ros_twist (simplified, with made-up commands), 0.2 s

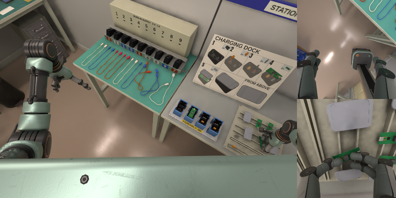R 277 -637 821, -2 -10 -99, 85 -53 4, 16, tips 0 -17 130, 12 16 131, -12 16 131. L 506 359 1050, 0 0 -100, 0 -100 0, 126, tips 0 75 145, 12 -74 147, -12 -74 147. Base. Camera 118 -2 1645, 47 -1 -88, -1 -100 0

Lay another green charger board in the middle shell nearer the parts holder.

right_twist: {linear: {x: 0.000, y: 0.000, z: 0.000}, angular: {x: 0.00, y: 0.00, z: 0.00}}
right_gripper: {position: 0.005}
right_thumb: {thumb_x: 0.000, thumb_y: 0.015, thumb_z: 0.000}
right_index: {index_x: 0.000, index_y: -0.017, index_z: 0.000}
right_middle: {middle_x: 0.000, middle_y: -0.012, middle_z: 0.000}
left_twist: {linear: {x: 0.000, y: 0.000, z: 0.000}, angular: {x: 0.00, y: 0.00, z: 0.00}}
left_gripper: {position: 0.126}
left_thumb: {thumb_x: 0.000, thumb_y: 0.000, thumb_z: 0.000}
left_index: {index_x: 0.000, index_y: 0.000, index_z: 0.000}
left_middle: {middle_x: 0.000, middle_y: 0.000, middle_z: 0.000}
cmd_vel: {linear: {x: 0.000, y: 0.000}, angular: {z: 0.00}}
